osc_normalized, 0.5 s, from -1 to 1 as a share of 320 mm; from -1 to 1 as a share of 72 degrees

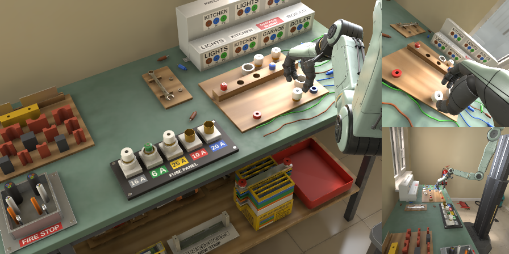R 512 -204 84, 0 0 -100, 100 -1 0, 45, tips 19 24 148, 31 88 150, 8 89 150, -14 48 80. Base. Camera -283 536 975, 64 -29 -71, -47 -88 -6

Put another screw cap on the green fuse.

[-0.004, 0.001, -0.100, 0.000, 0.000, 0.000, 0.37, 0.001, 0.015, -0.001, 0.000, -0.008, -0.002, 0.000, -0.008, -0.002, 0.002, 0.000, -0.003, 0.000, 0.000, 0.000]
